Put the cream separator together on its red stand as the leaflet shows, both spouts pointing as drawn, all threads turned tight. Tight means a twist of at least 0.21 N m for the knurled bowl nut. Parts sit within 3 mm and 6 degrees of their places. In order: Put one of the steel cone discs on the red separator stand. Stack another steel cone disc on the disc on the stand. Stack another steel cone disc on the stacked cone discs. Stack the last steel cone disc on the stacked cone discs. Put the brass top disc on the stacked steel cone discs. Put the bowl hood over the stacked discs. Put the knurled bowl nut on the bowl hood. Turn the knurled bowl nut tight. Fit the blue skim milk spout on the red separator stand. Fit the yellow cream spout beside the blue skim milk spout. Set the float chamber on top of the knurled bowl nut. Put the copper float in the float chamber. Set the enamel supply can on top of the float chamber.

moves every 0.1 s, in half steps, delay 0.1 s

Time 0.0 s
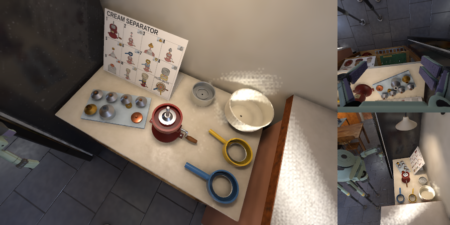C564 R398614274500600500419500559120e361583197

hold
B505501500
B517503500
B534505500
B547507499
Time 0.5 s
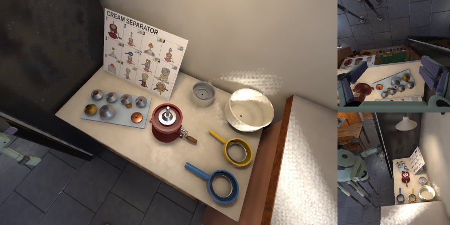C564 R399614277500600500419500559120e362583200

B555508499
B554508499
B545507500
B531505500
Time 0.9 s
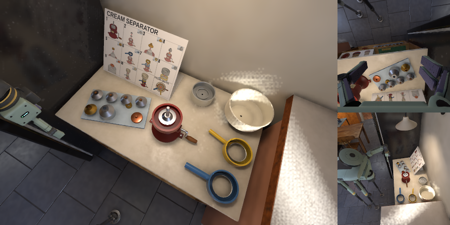C564 R410615297500600500419500559120e371583218

B513502500
hold
hold
hold
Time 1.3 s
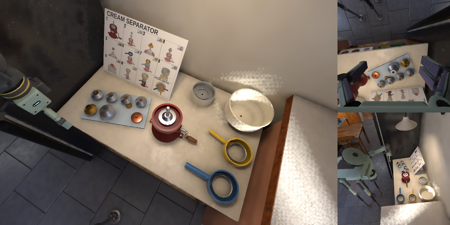C564 R413614302500600500419500559120e375583226

hold
hold
hold
R519500514500502500500
R540502530500506500460
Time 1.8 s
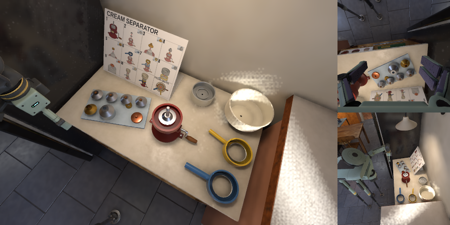C564 R413614302500600500419500559120e375583225

R563516549500512500460e523496564
R578530559500514500460e529500576
R588540567500516500460e536504586
R588540567500518500460e539510583
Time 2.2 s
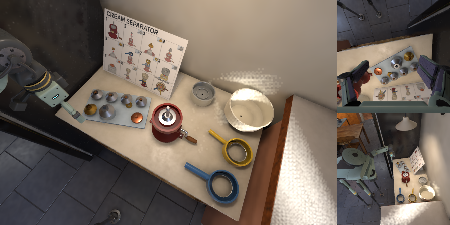C564 R422616309500600500423500563114e379583237

R586542565503520500465e543514583
R587544564503520500500e545518580
R587546564503520500500e551520579
R584548564501520498500e556522576
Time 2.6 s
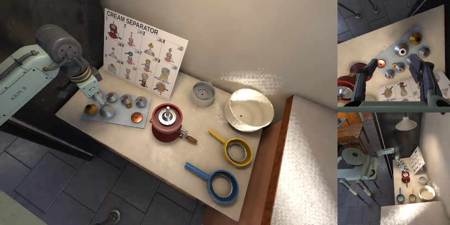C564 R442626324500600500433500574075e388585255

R584550564501520498500e562524575
R583552563502518501500e564524569
R581556562503518500500e563528563
R575558557503516500500
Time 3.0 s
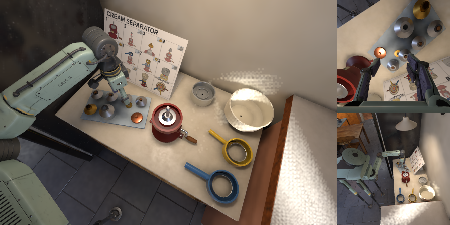C564 R459636337500600499444501583067e401590270

R554554542501512498500
R536546526501508498500
R515528513
hold
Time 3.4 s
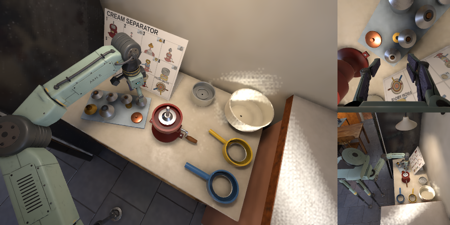C564 R470646346500600499451501587067e411596279

hold
hold
hold
R504514495
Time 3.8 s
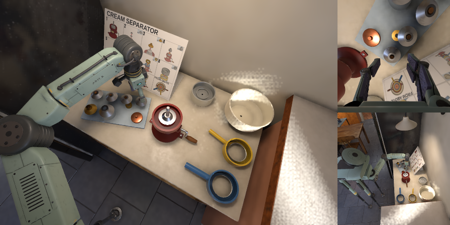C564 R471648347500600500452500588067e411597280

R507530490
R506546492e494516501
R502550497
R500548500
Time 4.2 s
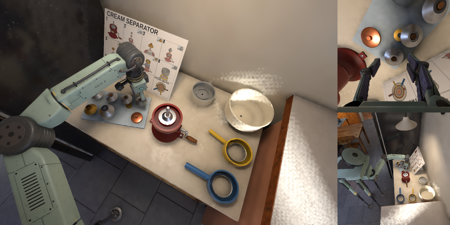C564 R472654345500600500452500588067e410599280

R500540500
R500524500502500501500
hold
hold
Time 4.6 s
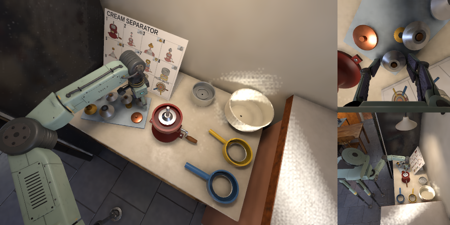C564 R472661345500600500452500588067e410603280

hold
R500500500500500500483
hold
hold
hold
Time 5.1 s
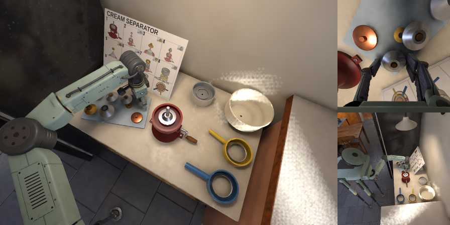C564 R472661345500600501452499588066e410603280

hold
hold
hold
hold
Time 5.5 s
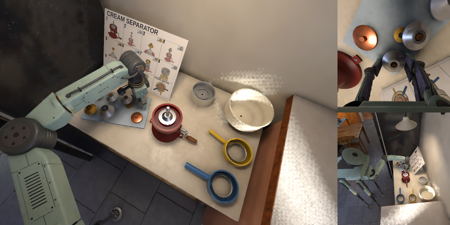C564 R472661345500600501452499588056e410603280

R500474500
R500444497e504472498
R504414488e505454494
R509402477e504444488
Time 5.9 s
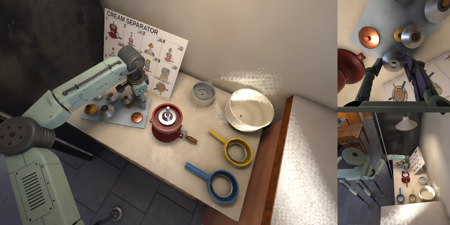C564 R472654345500600501452499588056e410601280

R516400462
R519400450
R526410440
R534416433e503454485
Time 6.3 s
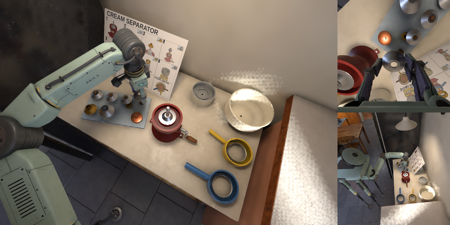C564 R476634337500600501452499588056e410590277

R545426431e511454488
R557428433e523450492
R570434438e536456502
R577442445e547462507
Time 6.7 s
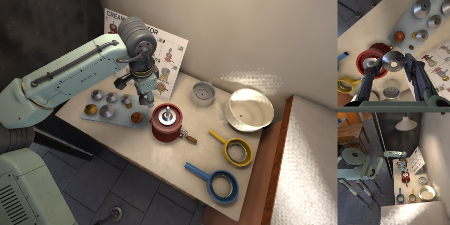C564 R485618323499600501452499587056e412580274

R583458454e554470515
R579478463e551480515
R557502477e535492513
R531522488e516506509
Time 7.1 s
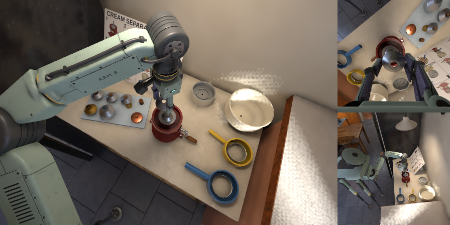C564 R500611315499600501452499588056e422574276

R512520497e502510507
Re499504502
R500500500
hold
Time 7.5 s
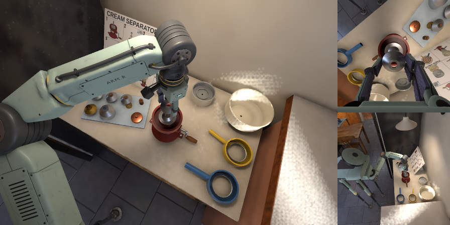C564 R504614313500600501452499588056e424574278

R500502500
R498512499
R497524500498500499500
R497532500
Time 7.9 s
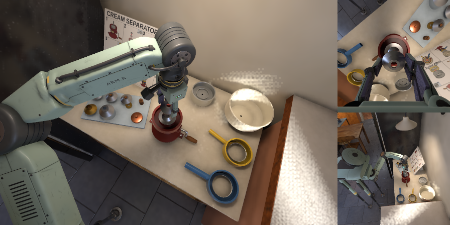C564 R504615313500600501452499588056e424575278

R500536500
R501548498e492516504
R500560500
R499562502
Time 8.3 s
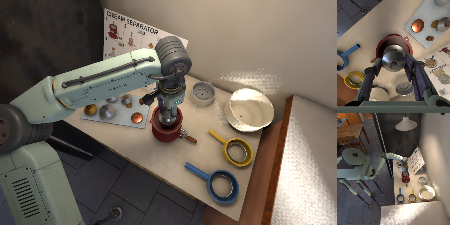C564 R504624313500600500452500588056e422578279

R500552500
R500530500
hold
R500500500
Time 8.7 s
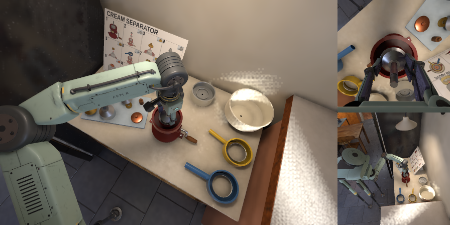C564 R504633313500600500452500588056e420583280

hold
R500500500500500500510
hold
hold
hold
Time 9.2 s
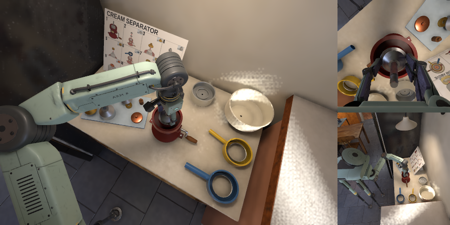C564 R504633313500600500452500588065e420583280

hold
hold
R497478500500504500500
R489456502500508500500e497480490
R464456506500516500503e480482483
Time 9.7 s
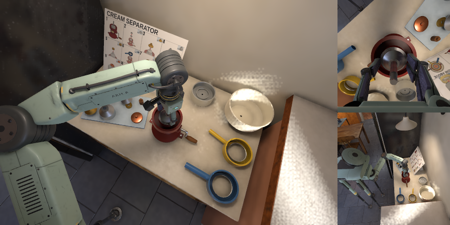C564 R504630313500600500453500588066e420583280

R436472513500524500503e459498478
R419496520500532500500e445520477
R412512522500538500500e442530477
R413522528499540502500e445536480
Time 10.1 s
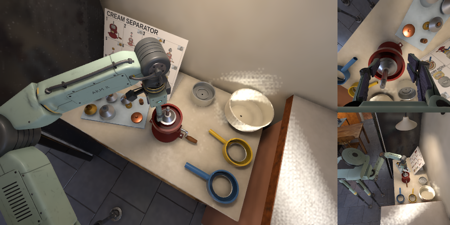C564 R490626316500600500470500595069e413582276

R419528533499540502500e454534481
R427532538502540501500
R434532543502540501500
R437532548502540501500
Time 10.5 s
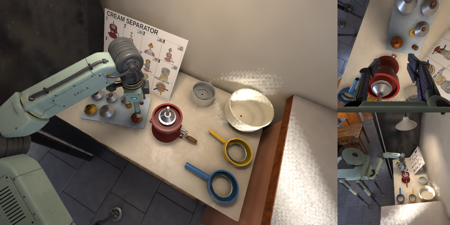C564 R474632323500600500499500600069e403590272

R444534553499540502500e488510493
R446538560500540500500e493494492
R450538565502540501500e500502500
R451546571502540501500
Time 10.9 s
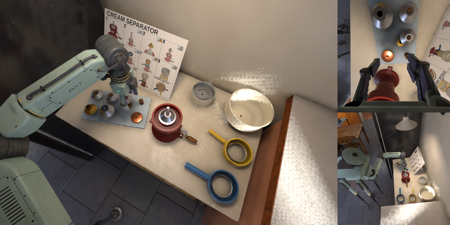C564 R463639334500600499527501596069e400593271

R458550571502538501500
R470550555502530501500
R478544536502522501500
R491526519
